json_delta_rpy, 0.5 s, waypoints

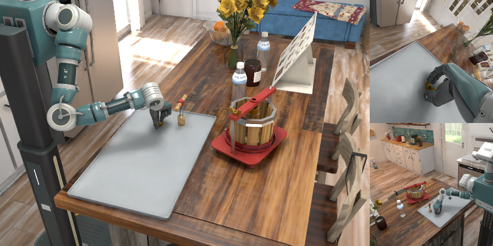R 156 -423 23, 1 0 -100, 98 18 1, 31, tips 15 24 124, 24 70 125, 6 70 125, -10 41 66, -22 39 60. Base. Camera -1012 -1026 904, 77 32 -56, 37 -93 -2

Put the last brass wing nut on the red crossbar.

{"arm": {"position": {"x": 0.0, "y": 0.0, "z": -0.4}, "grip": 0.21, "thumb": {"thumb_x": 0.0, "thumb_y": 6.0, "thumb_z": 0.0}, "index": {"index_x": 0.0, "index_y": -4.0, "index_z": 0.0}, "middle": {"middle_x": 0.0, "middle_y": -5.0, "middle_z": 0.0}, "ring": {"ring_x": 0.0, "ring_y": 0.0, "ring_z": 0.1}, "little": {"little_x": 0.2, "little_y": 0.0, "little_z": 0.1}}, "base": {"forward": -0.1, "left": 0.2, "turn_left": 0.0}}
